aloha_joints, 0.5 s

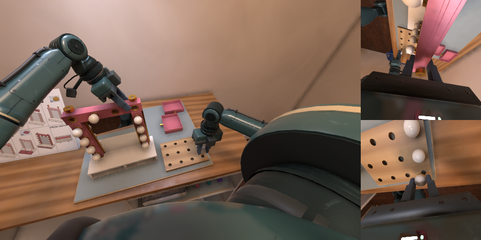R joints -3 53 -9 117 59 -95 -134, 329 -332 75, -3 11 -99, -32 -94 -10, 28. L joints 82 -7 -62 47 85 -91 125, 533 -119 298, -12 -41 -90, 96 -29 0, 31. Torso joints 433. Base. Head -35 44. Camera 95 -46 604, 59 -41 -69, -57 -82 0
[1.434, -0.123, -1.084, 0.826, 1.486, -1.588, 2.183, 0.28, -0.046, 0.930, -0.162, 2.037, 1.021, -1.660, -2.335, 0.25, 0.433, 0.000, 0.000, 0.000, -0.611, 0.769]

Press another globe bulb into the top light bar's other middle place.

[1.413, -0.127, -1.095, 0.825, 1.478, -1.572, 2.180, 0.00, 0.031, 0.834, -0.249, 2.406, 0.679, -1.553, -2.191, 0.00, 0.432, 0.000, 0.000, 0.000, -0.610, 0.769]
